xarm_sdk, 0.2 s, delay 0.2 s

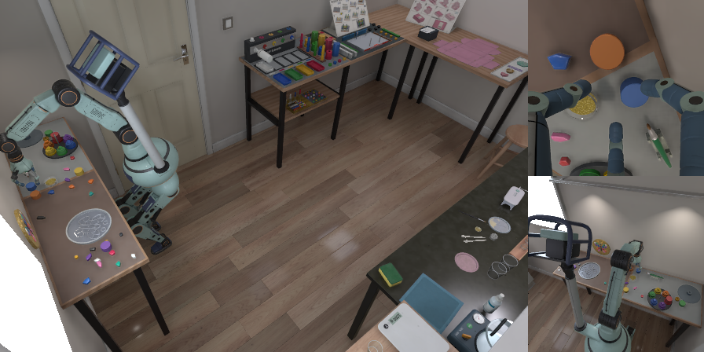R 480 2 71, 0 -1 -100, 52 -85 0, 63, tips 0 -39 146, 34 19 146, -35 20 147. Base. Camera 294 1712 1411, -42 -56 -71, -80 59 1
arm.set_servo_cartesian([480.1, 1.7, 70.8, 179.7, 0.1, 31.7])
arm.set_gripper_position(379)
arm.move_thumb(0.0, -39.5, 146.3)
arm.move_index(34.4, 19.5, 146.1)
arm.move_middle(-34.6, 20.0, 146.7)
base.move(0.0, 0.0, 0.0)

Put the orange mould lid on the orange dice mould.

arm.set_servo_cartesian([492.3, 47.1, 52.0, 179.9, -0.4, 33.3])
arm.set_gripper_position(378)
arm.move_thumb(0.0, -39.3, 146.3)
arm.move_index(34.9, 19.9, 146.0)
arm.move_middle(-34.5, 19.8, 146.8)
